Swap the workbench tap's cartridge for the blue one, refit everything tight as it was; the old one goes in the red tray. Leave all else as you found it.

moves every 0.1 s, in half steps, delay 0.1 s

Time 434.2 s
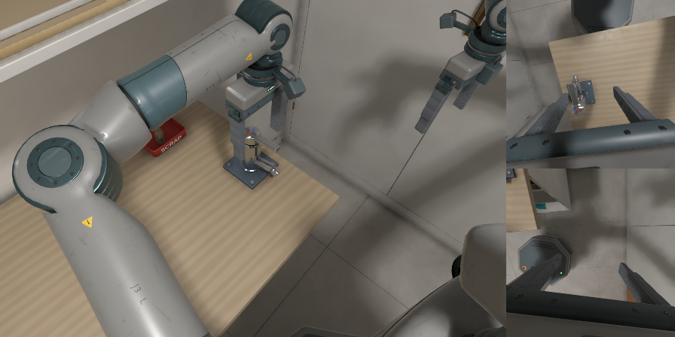C554 R613646392500600500582500557128e690584356 L508643370500600500431500428100e449590309

hold
hold
hold
hold
hold
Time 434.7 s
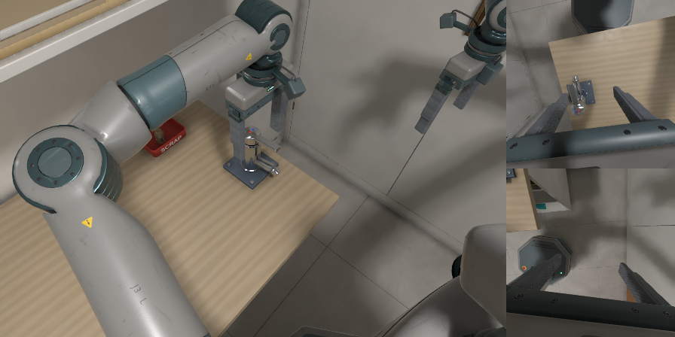C554 R613645392500600500582500557128e690584356 L508643370500600500431500428100e449590309

hold
hold
hold
hold
hold
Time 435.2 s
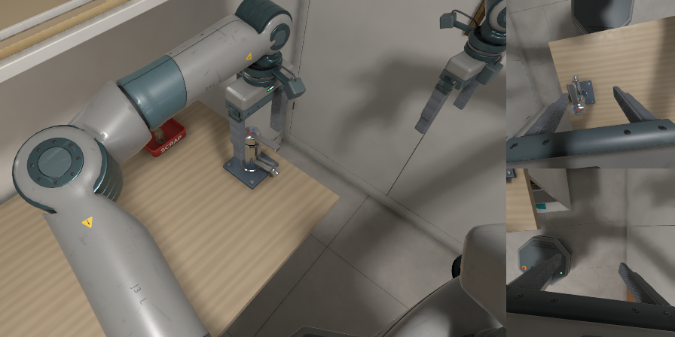C554 R613645392500600500582500557128e690584356 L508643370500600500431500428100e449590309

done
